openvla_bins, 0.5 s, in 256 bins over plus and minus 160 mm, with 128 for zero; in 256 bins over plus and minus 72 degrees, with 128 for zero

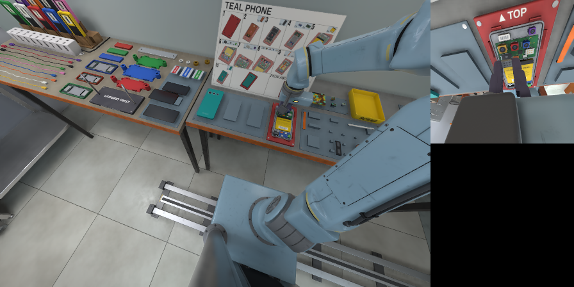R 263 -140 575, 0 46 89, 95 26 -14, 16. Base. Camera 1310, 0 -46 -89

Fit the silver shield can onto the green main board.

127 130 133 128 128 129 0 128 128 128
